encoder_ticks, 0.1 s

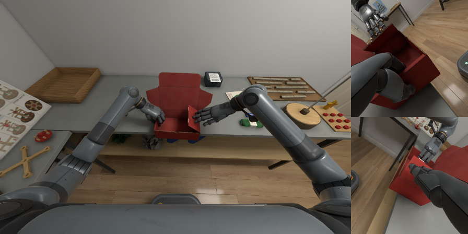R joints 13 53 -13 122 83 -82 -38, 466 -199 882, -1 -2 -100, 18 98 -2, 29, tips 59 103 74, 33 142 97, 6 155 100, -22 144 97. L joints 26 30 -21 99 77 -91 -60, 514 110 822, -2 -7 -100, 16 98 -7, 3, tips 17 -43 122, 25 -63 125, 6 -63 123, -14 -62 120. Torso joints 621. Base. Head 0 52. Camera 123 0 1370, 62 0 -78, 0 -100 0
2197,2654,1902,3436,2995,1114,1614,29,59,103,74,33,142,97,6,155,100,-22,144,97,2344,2390,1811,3171,2925,1007,1364,3,17,-43,122,25,-63,125,6,-63,123,-14,-62,120,621,0,0,2048,2048,2634

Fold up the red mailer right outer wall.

2168,2678,1971,3419,3059,1095,1568,28,58,103,74,33,142,97,6,152,103,-22,144,97,2343,2387,1802,3157,2918,1011,1356,0,21,-70,108,23,-44,118,6,-58,121,-14,-60,119,621,0,0,2048,2047,2633
